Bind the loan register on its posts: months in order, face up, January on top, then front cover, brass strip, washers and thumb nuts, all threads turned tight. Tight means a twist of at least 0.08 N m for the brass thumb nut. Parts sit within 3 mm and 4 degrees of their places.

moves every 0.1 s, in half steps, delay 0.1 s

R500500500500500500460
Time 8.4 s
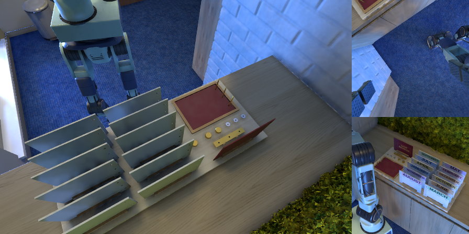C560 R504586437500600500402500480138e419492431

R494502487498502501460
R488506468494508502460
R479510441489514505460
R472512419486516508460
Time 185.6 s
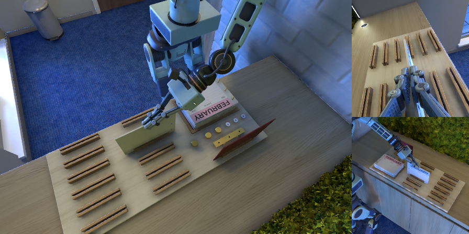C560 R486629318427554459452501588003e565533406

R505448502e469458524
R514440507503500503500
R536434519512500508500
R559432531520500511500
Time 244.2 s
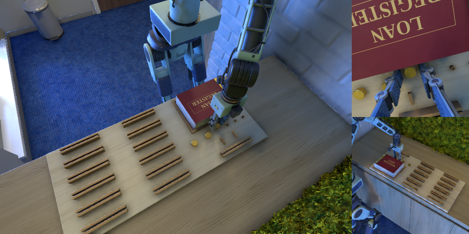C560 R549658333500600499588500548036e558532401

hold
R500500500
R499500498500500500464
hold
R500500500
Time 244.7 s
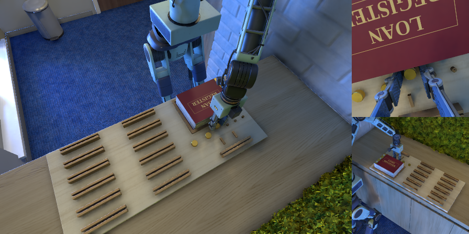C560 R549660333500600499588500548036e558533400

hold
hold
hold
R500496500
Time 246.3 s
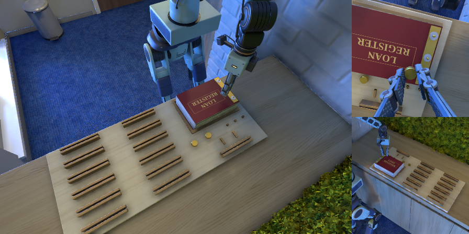C560 R556637362500600498552502586023e547510429

R514512559503480501500
R511514537503490501500
R505510517502496499500
R502506510502496499500
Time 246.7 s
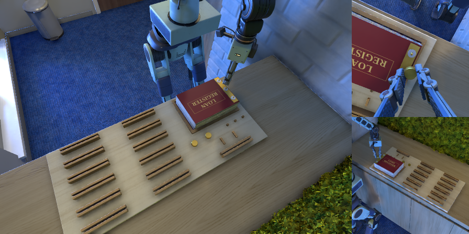C560 R559639375500600498538501593023e543507435

hold
R501502502
hold
hold
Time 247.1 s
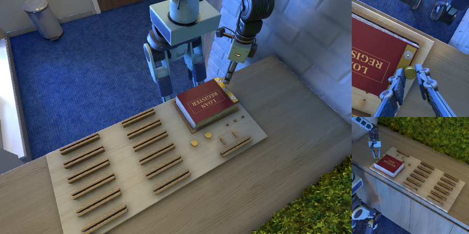C560 R560640377500600499536501593023e543507435

hold
R486502508
R472504516
R468504518
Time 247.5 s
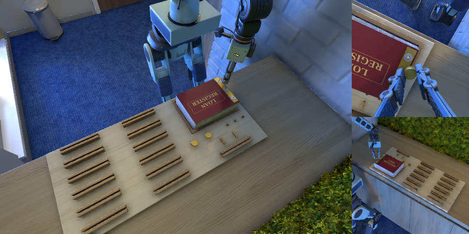C560 R558641378500600499536501593023e543506436

R473504514
R483506507
R493506503
R498506501
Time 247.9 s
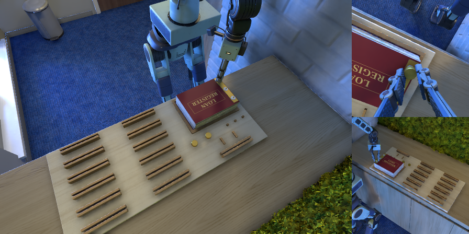C560 R553642380501600499536501593023e539505436

R500506500
R500506500
R500506500
hold
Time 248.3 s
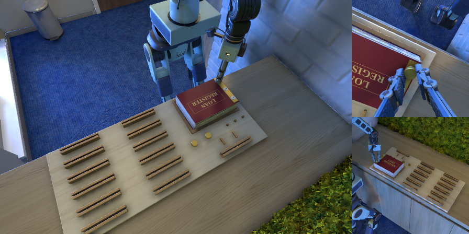C560 R553643380500600499536501593023e540506436

hold
R501500502
R501496502
hold
hold
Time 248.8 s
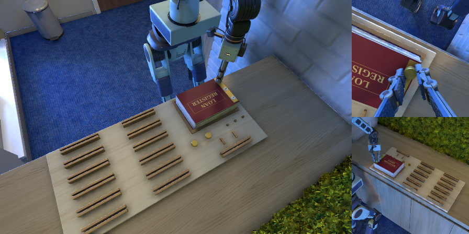C560 R553643380500600499536501593023e540506436

R501496502500540500500
R501498502500580500500
R500502500500596500500
R500502500500594500500
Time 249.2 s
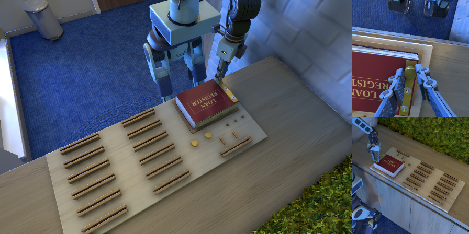C560 R553642380500600499569500573023e541506437

R500500500500594500500e532508513
R498500501500592500500e553516523
R500500500500570500500e556518524
R500500500500546500510e555520522
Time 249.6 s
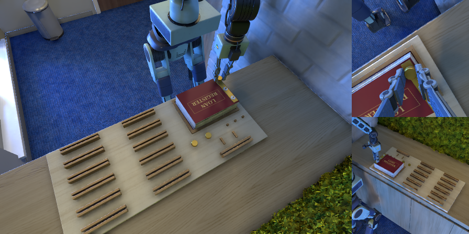C560 R553643380501600499599500513023e549508440

R500500500500522500500
hold
hold
R499500498500492500500e506502504
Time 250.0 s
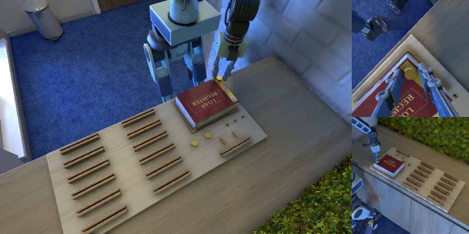C560 R553643380501600499600499498033e556511443

R500500500500454500500e503500503
R500500500500414500500
R498500501500396500500
R500500500500392500500
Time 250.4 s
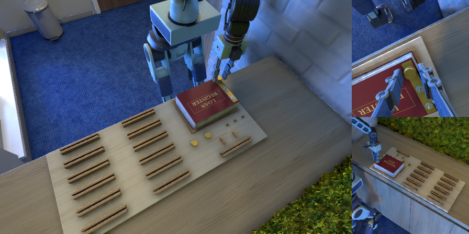C560 R553643380501600499595500532033e555510442

R500498500500392500500
R502498499500390500500
R500500500500392500500
R500500500500394500500
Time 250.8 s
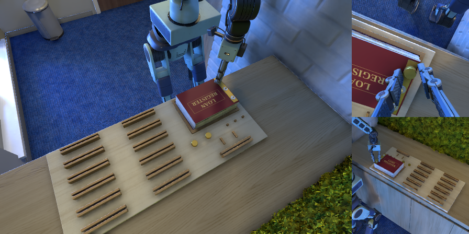C560 R553642380501600499541500591033e546507439

R500500500500390500500
R500500500500392500500
R500500500500392500500
R500500500500392500500
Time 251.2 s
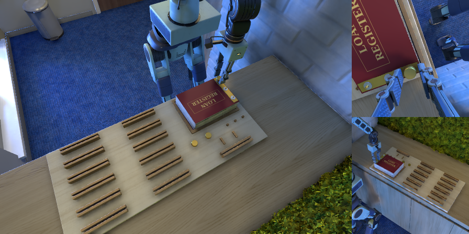C560 R553643380500600499452501588033e541506436

R500500500500392500500
R500500500500390500500
R500500500500392500500
R500500500500390500500
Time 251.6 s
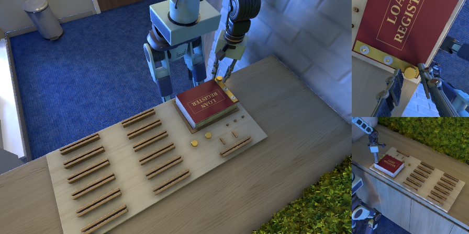C560 R553643380501600499403501525033e537505434

R500500500500390500500
R500500500500392500500
R500500500500392500500
R500500500501392502500
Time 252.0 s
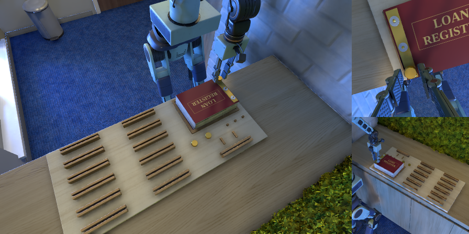C560 R553643380501600499416500446033e533505433

R502500499501392502500
R502500499500390500500
R500500500500392500500
R498500501500392500500
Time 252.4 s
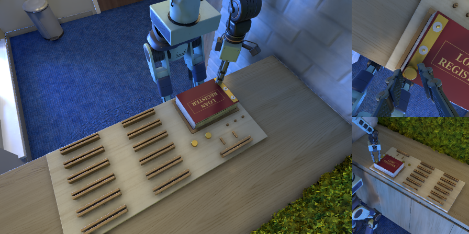C560 R553643380500600499472499404033e531505431

R500500500500390500500
R500500500500392500500
R500498500500392500500
R500498500500392500500
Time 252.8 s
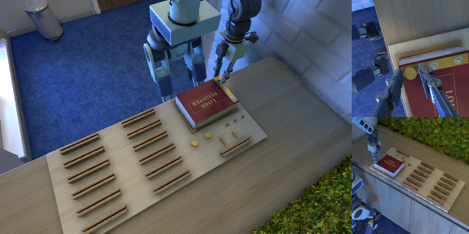C560 R553643380500600499552499414033e528504430

R500500500500392500500
R500500500500396500500
R500500500500420500500e498500501
R500500500499450498500
